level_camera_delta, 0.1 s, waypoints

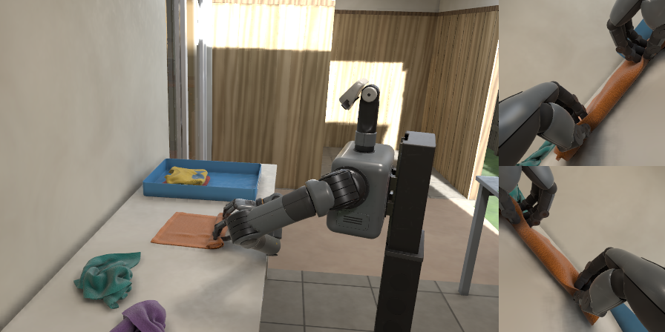R -67 784 1704, -66 74 10, -74 -64 -17, 0, tips 18 41 121, 25 59 124, 6 57 123, -13 57 122. L -88 783 1533, -66 74 9, 67 64 -37, 4, tips 19 -42 120, 25 -63 125, 6 -63 125, -14 -58 121. Base. Camera 1605, 1 30 95, 100 -3 0

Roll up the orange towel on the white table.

R502498500499500496499t503525487i498480493m500493497r500497500 L502500498499500496496t502478489i498521492m500511496r500502499 B500500500
